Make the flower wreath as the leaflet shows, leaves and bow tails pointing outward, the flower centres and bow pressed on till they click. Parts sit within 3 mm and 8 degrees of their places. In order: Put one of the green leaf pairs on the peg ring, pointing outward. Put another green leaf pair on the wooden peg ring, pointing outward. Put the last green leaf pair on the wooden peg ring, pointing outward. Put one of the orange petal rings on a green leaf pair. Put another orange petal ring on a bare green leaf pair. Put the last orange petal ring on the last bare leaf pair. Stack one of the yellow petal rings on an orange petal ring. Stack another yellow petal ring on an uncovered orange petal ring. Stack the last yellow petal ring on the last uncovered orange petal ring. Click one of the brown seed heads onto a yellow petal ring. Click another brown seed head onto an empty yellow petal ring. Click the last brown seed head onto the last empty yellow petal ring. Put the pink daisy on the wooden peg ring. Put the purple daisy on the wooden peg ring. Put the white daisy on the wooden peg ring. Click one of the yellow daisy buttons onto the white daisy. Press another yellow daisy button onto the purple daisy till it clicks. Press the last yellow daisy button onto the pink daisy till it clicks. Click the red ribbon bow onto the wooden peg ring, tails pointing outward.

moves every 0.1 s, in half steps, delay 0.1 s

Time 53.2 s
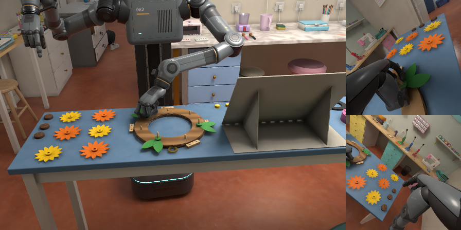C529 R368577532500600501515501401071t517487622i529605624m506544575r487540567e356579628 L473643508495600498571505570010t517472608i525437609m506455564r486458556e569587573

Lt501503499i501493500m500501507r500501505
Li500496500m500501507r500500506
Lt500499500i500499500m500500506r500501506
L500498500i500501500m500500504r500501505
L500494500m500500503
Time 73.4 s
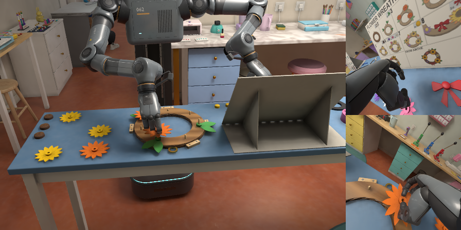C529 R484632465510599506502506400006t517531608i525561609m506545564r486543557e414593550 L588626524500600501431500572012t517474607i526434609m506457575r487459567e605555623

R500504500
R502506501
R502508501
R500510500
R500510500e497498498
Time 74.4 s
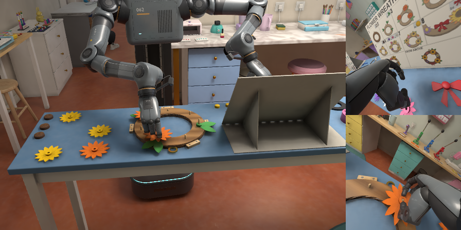C529 R484637465509599506502506400006t517531608i525561609m506545564r486543557e414594550 L588626524500600501431500572012t517474607i526434609m506457575r487459567e605555623

R500510500
R500510500
R500508500
R500506500
R500506500t502507497i500494497
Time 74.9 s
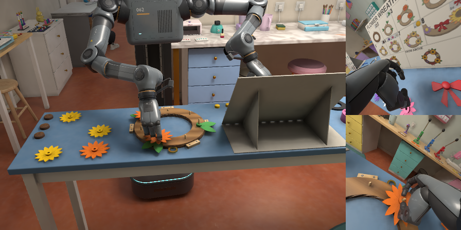C529 R484639465509599506502506400006t517531608i525561609m506545564r486543557e415594551 L588626524500600501431500572012t517474607i526434609m506457575r487459567e605555623

Rt501502499i500498499
Rt500499500i500501500
Rt500498500i500502500
Rt500497500i500503500
Rt500494500i501506500m500499504r500499503
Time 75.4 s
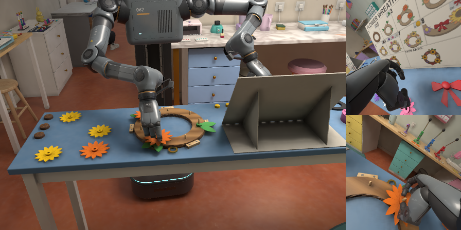C529 R484640465509599506502506400008t517529608i525562609m506545564r486543557e415595551 L588626524500600501431500572012t517474607i526434609m506457575r487459567e605555623

Rm500499507r500498506
Rt500497500i500504500m500498507r500497507
Rm500500506r500499505
R499496502m500500504r500500504
R499492502
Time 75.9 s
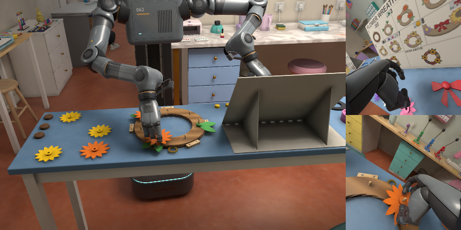C529 R484640465509599506502506400015t517524608i526568609m506544572r487540564e415595551 L588626524500600501431500572012t517474607i526434609m506457575r487459567e605555623

Rm500500502r500500502
hold
hold
R500490500
R497480500
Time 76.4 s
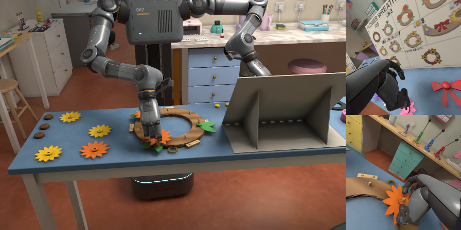C529 R484638465509599506502506400015t517524608i526568609m506544575r487540567e415594551 L588626524500600501431500572012t517474607i526434609m506457575r487459567e605555623

R484466498499494502500
R466460495498486503500
R438472489496478502500
R414492485496472502500t501502500i500498500
R402502484496472502500t501503499i500498499m500500499
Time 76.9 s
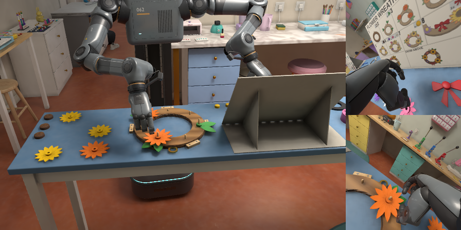C529 R471631462507600505518503402015t517524608i526568609m506544575r487540567e403592552 L588626524500600501431500572012t517474607i526434609m506457575r487459567e605555623

R402506484495472504500t500502500i500498500m500501500e431482519
R402508484496470505500t500502499i500498499m500500499
R402508484498470503500t500500501i500500501m500500501
R402508484498472503500t500499500
R404510485496472505500t500499500
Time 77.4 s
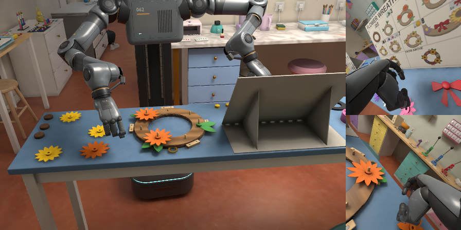C529 R447633458503600502542501409011t517527608i526566609m506544575r487540567e390588556 L588626524500600501431500572012t517474607i526434609m506457575r487459567e605555623

R415514487496474505500
R431520489498478503500
R456522492499484502500
R482520497499492502500
R496512499499496502500
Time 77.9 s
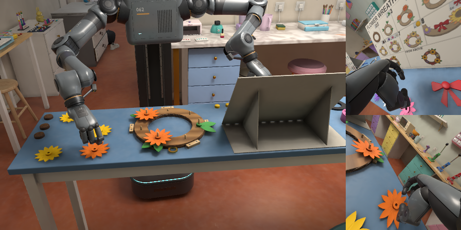C529 R428638455500600500560499420012t517526607i526566609m506544575r487540567e383584558 L588626524500600501431500572012t517474607i526434609m506457575r487459567e605555623

hold
R500500500
hold
R500502500
R502508501
R500516503
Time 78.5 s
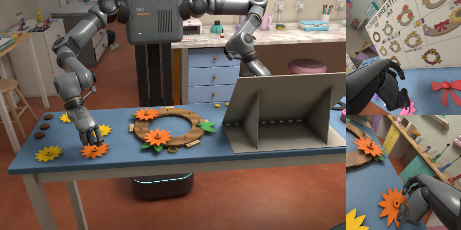C529 R428639455500600500560500420012t517526607i526566609m506544575r487540567e384584558 L588626524500600501431500572012t517474607i526434609m506457575r487459567e605555623

R499522502
R500524500
R500524500
R500520500
R500516500
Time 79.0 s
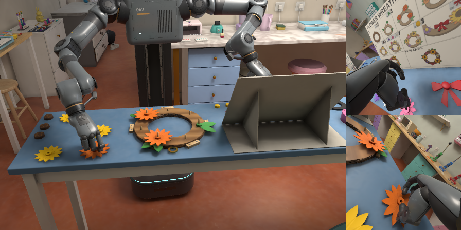C529 R428645455500600500560500420012t517526607i526566609m506544575r487540567e385586558 L588626524500600501431500572012t517474607i526434609m506457575r487459567e605555623

R500512500
R499508502
R499504502502500501500
hold
Rt500502501i500497500
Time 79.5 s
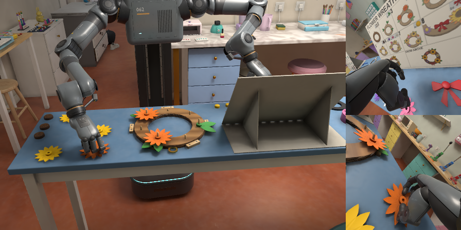C529 R429647455500600500560500420012t517526607i526566609m506544575r487540567e386587558 L588626524500600500431500572012t517474607i526434609m506457575r487459567e605555623

Rt500505500i500495500
Rt500500501
Rt500498500i500495500
R500504500t500499500i500499500m500500499
Rt501504498i500497498m500500498r500500498
Rt501509497i500495497m500500497r500500497
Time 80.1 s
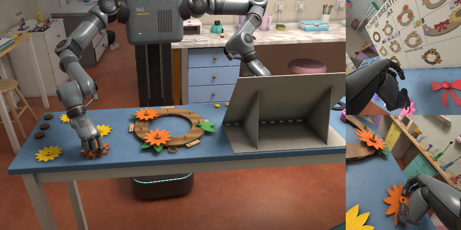C529 R429647455500600500560500420009t517527607i525560609m506544575r487540567e386587558 L588626524500600501431500572012t517474607i526434609m506457575r487459567e605555623

Ri500494497m500500497r500500497
Rt501508498i500492497m500500497r500500497
Rm500500497r500500497
Rt501508497m500500497r500500497
Rm500500497r500500497
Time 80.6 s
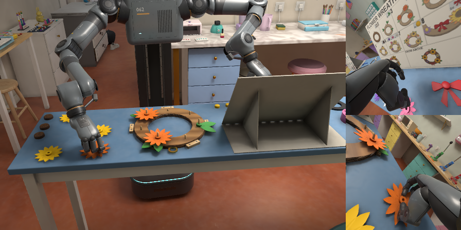C529 R429647455500600500560500420007t517529607i525561609m506544570r487540562e386587558 L588626524500600501431500572012t517474607i526434609m506457575r487459567e605555623

hold
Rm500500497r500501497
R499496502
R500482500m500500497
R504456501500502500500r500501499
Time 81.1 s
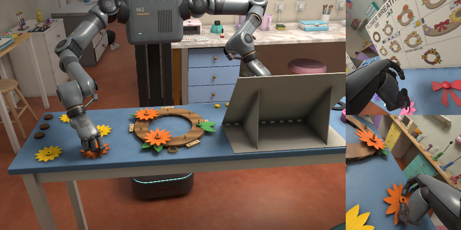C529 R429646456500600500560500420007t517529607i525561609m506544566r487541558e386587558 L588626524500600501431500572012t517474607i526434609m506457575r487459567e605555623

R514434505
R538430513
R564438521500502500500
R584458525e506494492
R593476529501502498500
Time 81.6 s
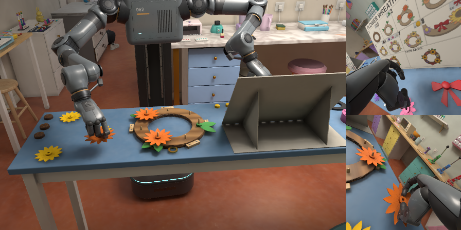C529 R437631458500600500559500419007t517529607i525561609m506544564r487542557e383584558 L588626524500600501431500572012t517474607i526434609m506457575r487459567e605555623

R598488533
R599496534500502500500
R599496531
R599496531500502500500
R599498531
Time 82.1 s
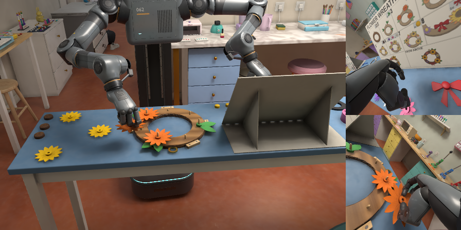C529 R463628467500600500557500418007t517529607i525561609m506544564r487542557e391587554 L588626524500600501431500572012t517474607i526434609m506457575r487459567e605555623

R599500531500502497500
R598498533
R598498533500502500500
R596498532e560502483
R598498533500502500500e564500485
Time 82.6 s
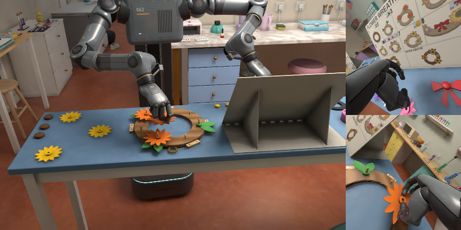C529 R490627475500600500555500417007t517529607i525561609m506544564r487542557e406591550 L588626524500600501431500572012t517474607i526434609m506457575r487459567e605555623

R598498533e568500489
R596502532498502499500e569500491
R587508527
R572512524t501507498i499492495m500501499r500501500
R545516516500502500500
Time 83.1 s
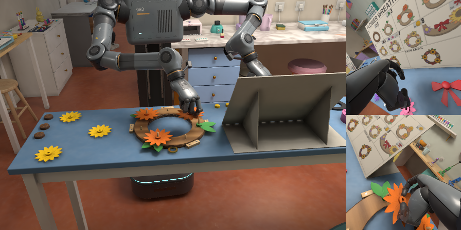C529 R516628484500600500554500416007t517529607i525561609m506544564r487542557e424591548 L588626524500600501431500572012t517474607i526434609m506457575r487459567e605555623

R521516508
R508512503
hold
hold
hold
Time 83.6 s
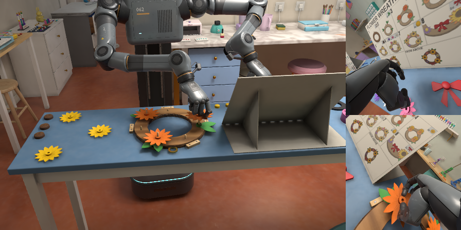C529 R523631486500600500553500415007t517529608i525560609m506545563r486543557e430591548 L588626524500600501431500572012t517474607i526434609m506457575r487459567e605555623

R498500499502496501500
R500504497505490504500
R501506496504486505500
R501506496504488505500
R500506497
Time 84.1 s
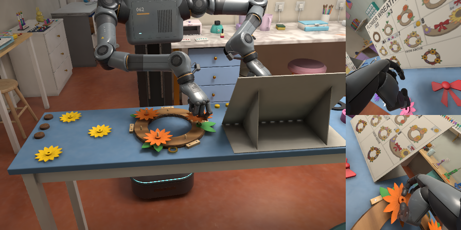C529 R523632486498600502558503419007t517529608i525560609m506545563r486543557e430590548 L588626524500600501431500572012t517474607i526434609m506457575r487459567e605555623

R500506500502498501500
R500508500
R500508500
R500510500
R500510500
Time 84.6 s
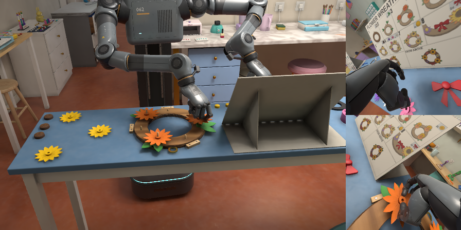C529 R523634486496600504561505421007t517529608i525560609m506545563r486543557e431590548 L588626524500600501431500572012t517474607i526434609m506457575r487459567e605555623

R500510500t501509497i499491496
R500510500
R500508500
R499508502
R499508502
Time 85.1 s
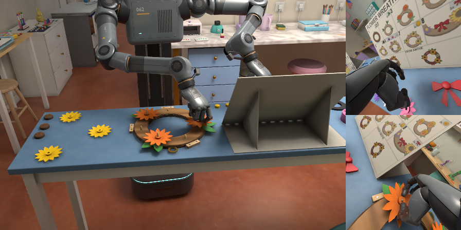C529 R523637486496600504561505421007t517529608i525559609m506545563r486543557e431591548 L588626524500600501431500572012t517474607i526434609m506457575r487459567e605555623

R500508500
R500510500
R500510500
R500508500
R498506499
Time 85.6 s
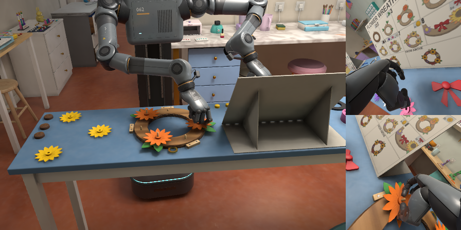C529 R523639486496600504561505421007t517529608i525559609m506545563r486543557e432591549 L588626524500600501431500572012t517474607i526434609m506457575r487459567e605555623

R497504500t501505498i500496498
R497504500t500500501i500499500
Rt500499500i500501500
Rt500498500i500502500
Rt500497500i500503500
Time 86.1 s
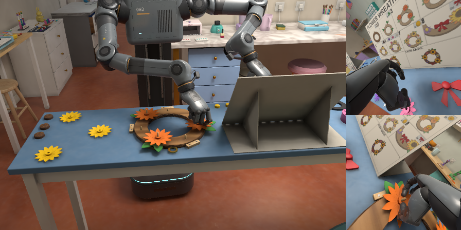C529 R523640486496600504561505421007t517529608i525560609m506545563r486543557e432592549 L588626524500600501431500572012t517474607i526434609m506457575r487459567e605555623

Rt500496500i500503500
Rt500495500i500507500m500499504r500498504
Rt501498500m500498507r500498506
Rm500498507r500498507
Rm500500506r500499505
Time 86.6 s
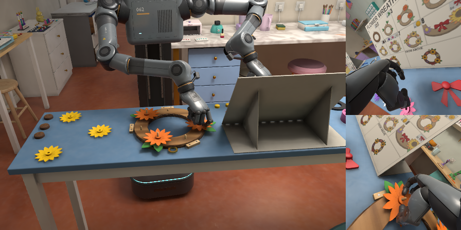C529 R523640486496600504561505421015t517523608i526567609m506544567r487541560e432592549 L588626524500600501431500572012t517474607i526434609m506457575r487459567e605555623

R500498500m500501505r500499504
R500494500
R500492500
hold
R500498500
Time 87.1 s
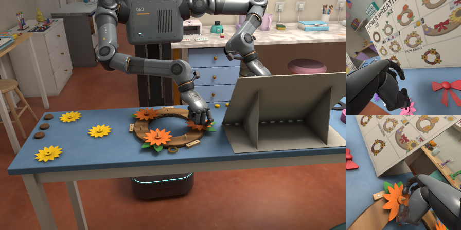C529 R523639486496600504561505421016t518524608i526568609m506544574r487540566e432592549 L588626524500600501431500572012t517474607i526434609m506457575r487459567e605555623

hold
hold
R500506500
R500510500t500503500i500497500
R500508500t500505500i500495500
Ri500495500
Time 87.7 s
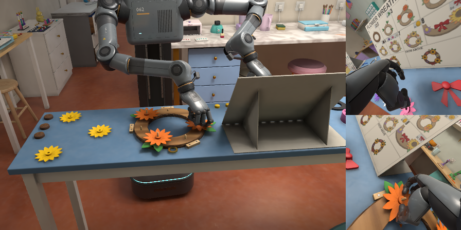C529 R523640485496600504561505421012t518526608i526566609m506544575r487540566e432592549 L588626524500600501431500572012t517474607i526434609m506457575r487459567e605555623

Ri500495500
Rt500497500i500495500
Ri500495500
Rt500499499i500500499
Rt500504498i500498498m500500499r500500499
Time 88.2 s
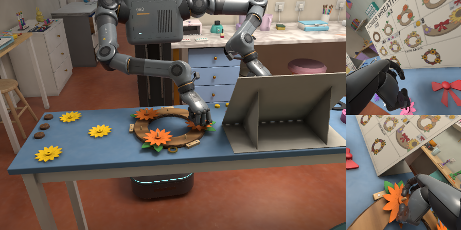C529 R523640485496600504561505421010t517525608i525559609m506544575r487540566e432592549 L588626524500600501431500572012t517474607i526434609m506457575r487459567e605555623

Rt501508497i500496497m500500497r500500497
Rt501508498i500493497
Rm500500497r500500497
Rt501507497i500491496m500500497r500500497
Rt501508497m500500497r500500497
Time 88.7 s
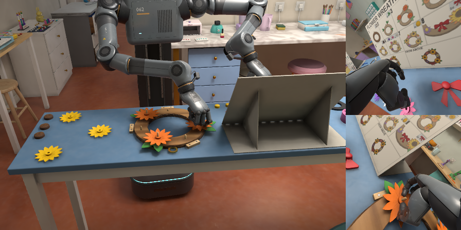C529 R523641486496600504561505421007t517529607i525560609m506544570r487540562e432592549 L588626524500600501431500572012t517474607i526434609m506457575r487459567e605555623

Rm500500497r500500497
Rm500500497r500500497
R500502500500498500500
R500500500500496500500m500500497r500501498
R500500500500494500500
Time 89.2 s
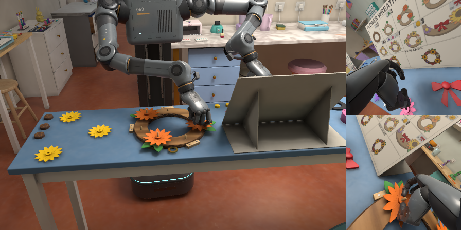C529 R523640486496600503561505421007t517529608i525560609m506544566r487540558e432592549 L588626524500600501431500572012t517474607i526434609m506457575r487459567e605555623

R500500500500492500500
R500500500500492500500m500501498r500501499
R500500500500492500500
R502500501500492500500t501506498i500493497m500500499
Rt500502499i500498499m500499501
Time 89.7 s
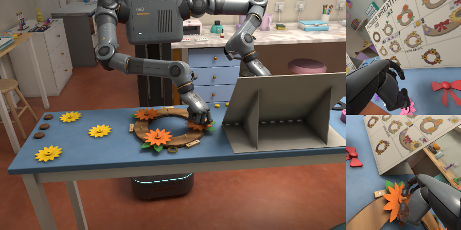C529 R523640486496600503567505426007t517529608i525560609m506545563r487542557e431591549 L588626524500600501431500572012t517474607i526434609m506457575r487459567e605555623

R500500500t500499500i500501500r500499501
Rt500498500
Rt500497500i500502500
Rt500497500i500503500
Rt500495500i501508500m500500502r500500501
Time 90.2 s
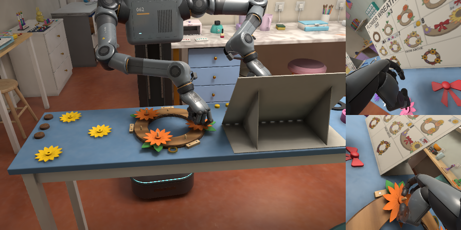C529 R523640486496600503568505427011t517526607i525562609m506544564r487541558e431591548 L588626524500600501431500572012t517474607i526434609m506457575r487459567e605555623

Rt500498500m500500506r500499505
Rm500499507r500499506
Ri500503500m500500506r500499506
Rm500500505r500500504
Ri500501500
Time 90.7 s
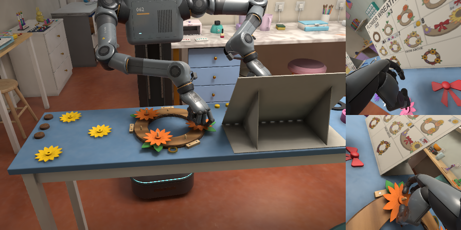C529 R523640486496600503568505427016t517524607i526569609m506543573r487539565e431591548 L588626524500600501431500572012t517474607i526434609m506457575r487459567e605555623

Rt500501500r500501502
Rt501503499i500497499r500501500
Rt501506498i500494498m500500497r500501498
R500498500t501508498i500492498r500500497
R499490502t500498501i500501501m500500501r500500501
R500484500t499495502
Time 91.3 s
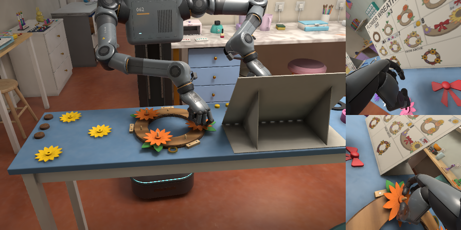C529 R523640486496600503568505427008t518529606i526564607m506543572r487541564e431591548 L588626524500600501431500572012t517474607i526434609m506457575r487459567e605555623

hold
hold
Rt500499500
R500498500t500500499
R490480500
R474456501500502500500
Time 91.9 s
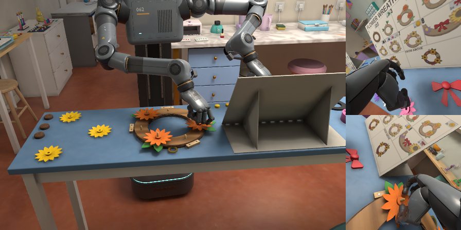C529 R522637486496600503568505427015t517524607i526568609m506543575r487541566e430590548 L588626524500600501431500572012t517474607i526434609m506457575r487459567e605555623

R444458501498504499500
R413478503498504499500i500499500
R393494503501504498500t500501500
R390502500501504498500t500500501
R390506500500504500500t500501500i500499500
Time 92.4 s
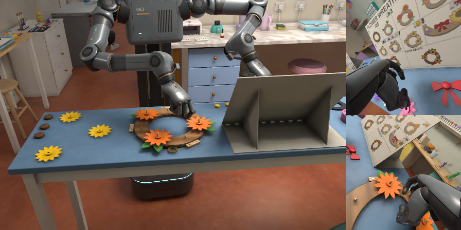C529 R500631486498600502565503424014t517525607i526567609m506543575r487541566e409593551 L588626524500600501431500572012t517474607i526434609m506457575r487459567e605555623

R392506501500506500500t501504499i500496499m500500498r500500499e412498531
R392506501500506500500t500501500i500500501m500501500r500499500
R392506501500504500500i500501501m500500501
R390506500501504498500t500500501r500500501
R393506500501504498500
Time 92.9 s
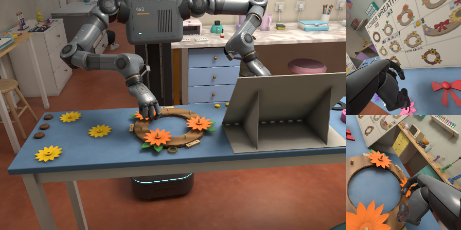C529 R470632486499600501562502421012t517526608i526566609m506544575r487540566e386592562 L588626524500600501431500572012t517474607i526434609m506457575r487459567e605555623

R393506500500506500500
R394504501500506500500
R392506501500504500500
R392508501500504500500
R402514501500504500500
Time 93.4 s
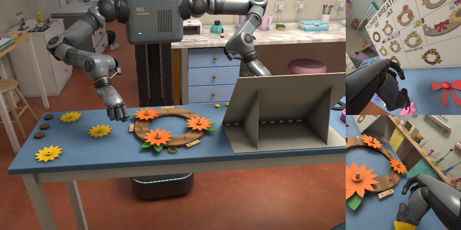C529 R443634486499600500558501419011t518527608i526566609m506543575r487540567e372587572 L588626524500600501431500572012t517474607i526434609m506457575r487459567e605555623

R417518501500504500500
R440520500500504500500
R468520499
R487516500
R496506499500500500500
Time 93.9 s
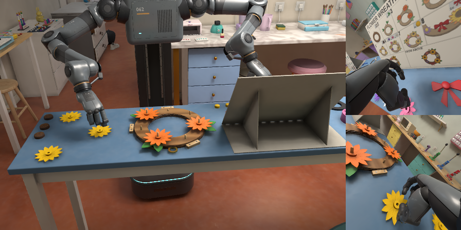C529 R426639486500600500556500417011t518527608i526566609m506543575r487540567e364582581 L588626524500600501431500572012t517474607i526434609m506457575r487459567e605555623

R500500500
hold
hold
R500506500
R500512500
R500520500
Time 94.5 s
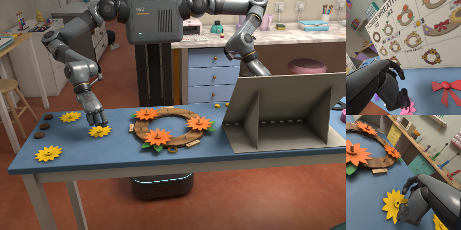C529 R426640486500600500556500417011t518527608i526566609m506543575r487540567e364583581 L588626524500600501431500572012t517474607i526434609m506457575r487459567e605555623

R498524499
R500524500
R500520500
R500518500
R500514500
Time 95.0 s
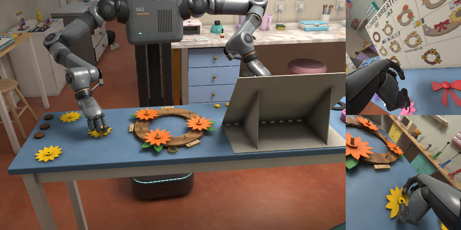C529 R426646486500600500556500417011t518527608i526566609m506543575r487540567e365586581 L588626524500600501431500572012t517474607i526434609m506457575r487459567e605555623

R500510500
hold
hold
Ri500496500
Ri500495500
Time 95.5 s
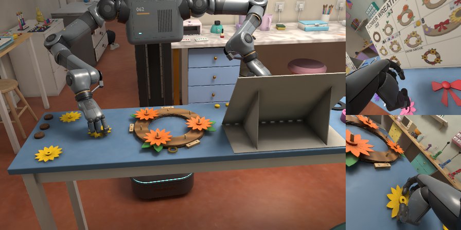C529 R426647486500600500556500417011t518527608i526565609m506543575r487540567e366586581 L588626524500600500431500572012t517474607i526434609m506457575r487459567e605555623

hold
Ri500495500
Ri500496500
Ri500501500
Rt500504499i500498499m500500499r500500499
Rt501507498i500495497m500500497r500500497
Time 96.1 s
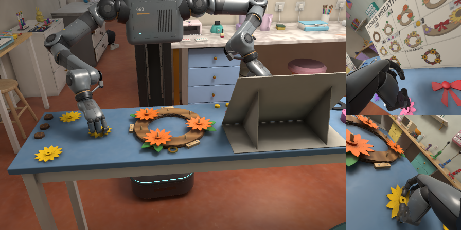C529 R426647486500600500556500417008t518528607i525560608m506544575r487540567e366586581 L588626524500600501431500572012t517474607i526434609m506457575r487459567e605555623

Rt501508497i500493496
Rm500500497r500500497
Rt500508498i499492497m500500497r500500497
Rm500500497r500500497
Rt501507498m500500497r500500497
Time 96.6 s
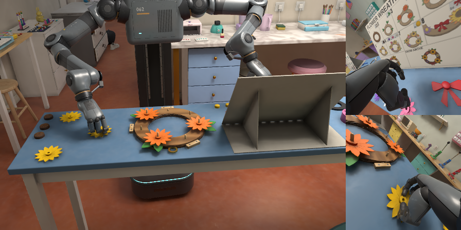C529 R426647486500600500556500417006t517529607i525560609m506544570r487541562e366586581 L588626524500600500431500572012t517474607i526434609m506457575r487459567e605555623

R502502501
R503492502i499492496m500500497r500501497
R512480507
R532466517500502500500t502508497m500500497r500501498
R554460525
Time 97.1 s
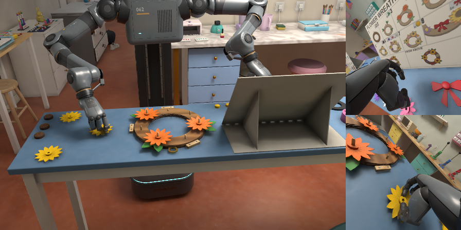C529 R430643488500600500555500417006t517529607i525560609m506544566r487542558e365586581 L588626523500600501431500572012t517474607i526434609m506457575r487459567e605555623

R572462534500502500500m500501498r500501499
R586466539e515516486
R589468541500502500500e522518481
R589470541500504500500
R589470541
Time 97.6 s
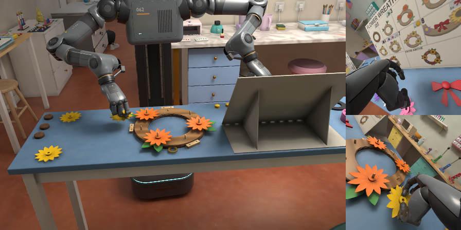C529 R452633498500600500553500415006t517529607i525560609m506545564r486543557e370591577 L588626524500600501431500572012t517474607i526434609m506457575r487459567e605555623

R585472541501502498500
R578480536
R563492529
R538506519500500500500
R518514509
